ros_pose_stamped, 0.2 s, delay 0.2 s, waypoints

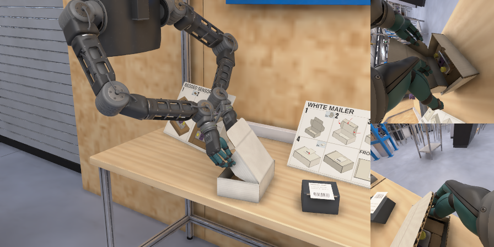R 527 25 144, 52 40 -75, 36 -90 -22, 0, tips 16 38 124, 21 52 126, 4 53 125, -13 47 122. L 453 230 145, 59 43 -68, -49 86 12, 84, tips 15 3 124, 21 -97 125, 4 -97 125, -12 -97 122. Base. Camera 1344 -1138 758, -63 71 -31, 75 66 -2
right_pose: {position: {x: 0.5269, y: 0.0252, z: 0.1441}, orientation: {x: -0.926, y: -0.141, z: -0.309, w: 0.166}}
right_gripper: {position: 0.0000}
right_thumb: {thumb_x: 0.0156, thumb_y: 0.0383, thumb_z: 0.1243}
right_index: {index_x: 0.0214, index_y: 0.0519, index_z: 0.1256}
right_middle: {middle_x: 0.0041, middle_y: 0.0527, middle_z: 0.1254}
right_ring: {ring_x: -0.0130, ring_y: 0.0473, ring_z: 0.1218}
left_pose: {position: {x: 0.4533, y: 0.2300, z: 0.1454}, orientation: {x: -0.211, y: 0.893, z: 0.156, w: 0.365}}
left_gripper: {position: 0.0843}
left_thumb: {thumb_x: 0.0152, thumb_y: 0.0028, thumb_z: 0.1240}
left_index: {index_x: 0.0205, index_y: -0.0965, index_z: 0.1251}
left_middle: {middle_x: 0.0045, middle_y: -0.0966, middle_z: 0.1251}
left_ring: {ring_x: -0.0124, ring_y: -0.0969, ring_z: 0.1216}
base: {forward: 0.0000, left: 0.0000, turn_left: 0.000}

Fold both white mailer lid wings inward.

right_pose: {position: {x: 0.5268, y: 0.0260, z: 0.1429}, orientation: {x: -0.926, y: -0.141, z: -0.307, w: 0.167}}
right_thumb: {thumb_x: 0.0166, thumb_y: 0.0515, thumb_z: 0.1197}
right_index: {index_x: 0.0206, index_y: 0.0450, index_z: 0.1231}
right_middle: {middle_x: 0.0043, middle_y: 0.0487, middle_z: 0.1229}
right_ring: {ring_x: -0.0125, ring_y: 0.0474, ring_z: 0.1220}
left_pose: {position: {x: 0.4217, y: 0.2448, z: 0.1774}, orientation: {x: -0.180, y: 0.895, z: 0.152, w: 0.379}}
left_gripper: {position: 0.0850}
left_thumb: {thumb_x: 0.0152, thumb_y: 0.0025, thumb_z: 0.1240}
left_index: {index_x: 0.0205, index_y: -0.0966, index_z: 0.1248}
left_middle: {middle_x: 0.0045, middle_y: -0.0968, middle_z: 0.1251}
left_ring: {ring_x: -0.0123, ring_y: -0.0965, ring_z: 0.1215}
base: {forward: -0.0003, left: -0.0001, turn_left: 0.000}
